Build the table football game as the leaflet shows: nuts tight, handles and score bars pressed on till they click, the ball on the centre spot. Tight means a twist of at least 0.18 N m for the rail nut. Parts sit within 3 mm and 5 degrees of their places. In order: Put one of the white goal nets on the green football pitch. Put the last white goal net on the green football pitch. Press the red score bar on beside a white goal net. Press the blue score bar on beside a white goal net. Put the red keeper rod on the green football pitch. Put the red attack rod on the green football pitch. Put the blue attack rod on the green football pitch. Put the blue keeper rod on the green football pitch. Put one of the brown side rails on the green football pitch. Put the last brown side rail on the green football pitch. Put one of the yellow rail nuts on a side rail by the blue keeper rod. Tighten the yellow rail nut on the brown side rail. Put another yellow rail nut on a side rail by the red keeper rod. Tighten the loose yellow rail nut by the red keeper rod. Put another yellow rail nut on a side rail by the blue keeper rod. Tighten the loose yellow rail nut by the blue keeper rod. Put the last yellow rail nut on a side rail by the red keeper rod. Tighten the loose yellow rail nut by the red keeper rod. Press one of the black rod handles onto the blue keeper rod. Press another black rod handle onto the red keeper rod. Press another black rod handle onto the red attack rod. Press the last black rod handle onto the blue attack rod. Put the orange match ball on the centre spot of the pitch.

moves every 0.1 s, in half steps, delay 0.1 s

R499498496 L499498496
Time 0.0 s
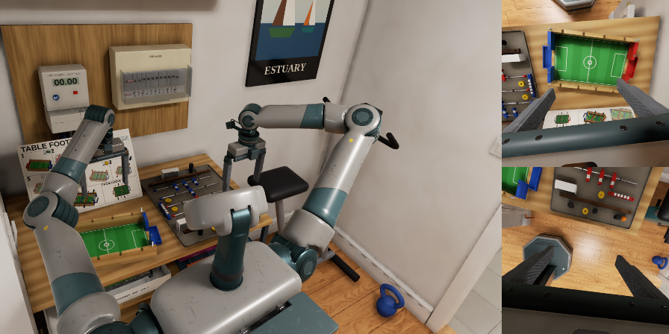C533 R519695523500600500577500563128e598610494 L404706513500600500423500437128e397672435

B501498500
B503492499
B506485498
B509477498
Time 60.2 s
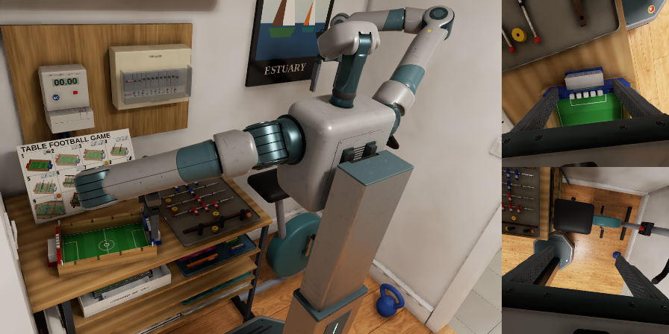C533 R599636632500600500582500557128e675551597 L441752522500600500541500409112e425652444

hold
hold
L502504498500500500500
L502498498
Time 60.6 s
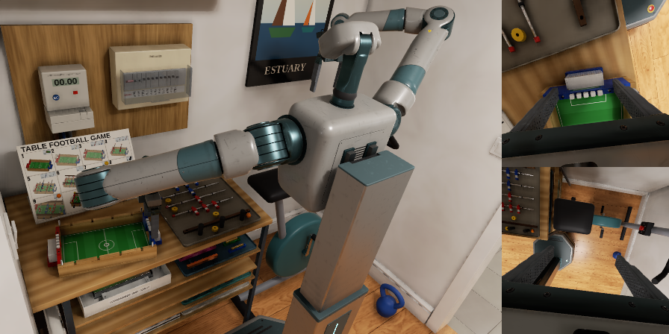C533 R599636632500600500582500557128e675551597 L441752522500600500541500409112e425652444

L502496498
hold
hold
hold
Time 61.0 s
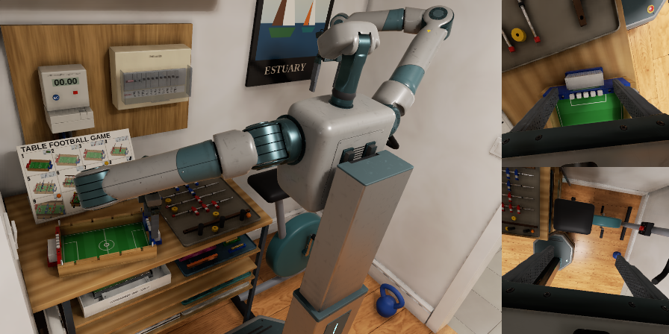C533 R599636632500600500582500557128e675551597 L441752522500600500541500409112e425652444

hold
hold
hold
hold
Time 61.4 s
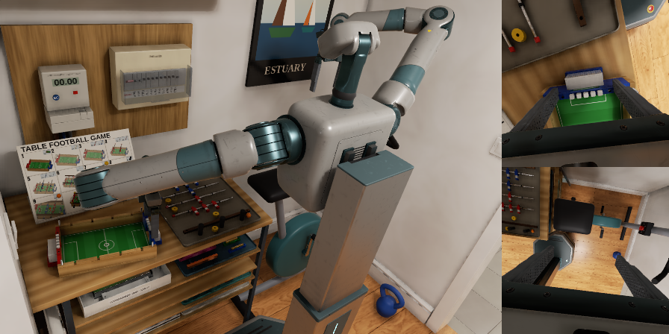C533 R599636632500600500582500557128e675551597 L441752522500600500541500409112e425652444

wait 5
L502492498
L502484498
L502476498
L502476498
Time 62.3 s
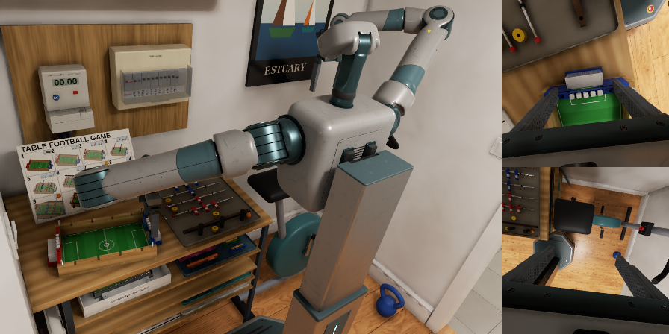C533 R599636632500600500582500557128e675551597 L441751521500600500541500409112e425652444

L502482500
hold
hold
hold
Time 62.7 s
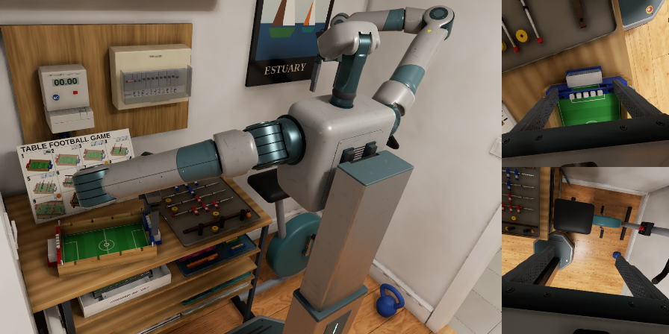C533 R599636632500600500582500557128e675551597 L441748521500600500541500409112e425651443

L502498498
L502498498
L502502498
L502508498500502502500
L500516498
L500522498
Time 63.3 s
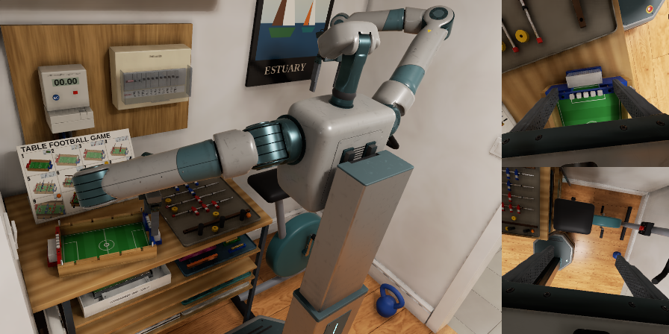C533 R599636632500600500582500557128e675551597 L441749521499600500541500409112e425651443

L500524498
L502522498
L502518498
hold
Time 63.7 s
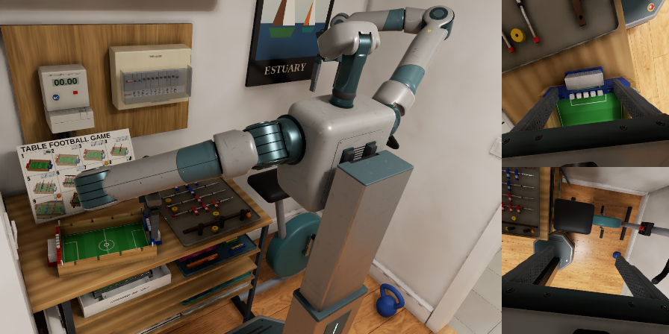C533 R599636632500600500582500557128e675551597 L441752522499600500541500409112e426653444

hold
hold
hold
L502504498
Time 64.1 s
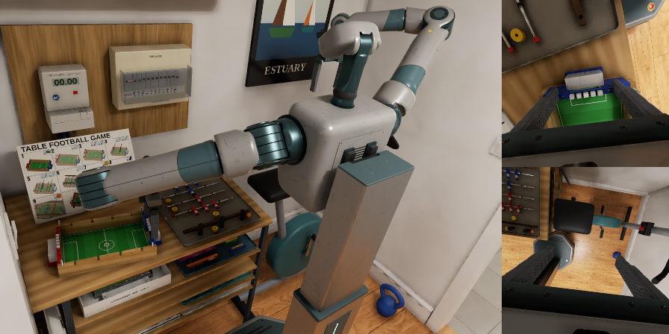C533 R599636632500600500582500557128e675551597 L441752522499600500540500409112e426653444

L502496498
hold
hold
hold
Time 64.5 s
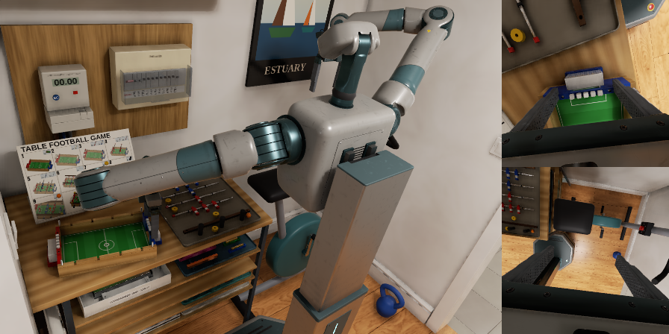C533 R599636632500600500582500557128e675552597 L441752522499600500541500409112e426653444

hold
hold
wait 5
L502498498500500502514
L502498498500500502512
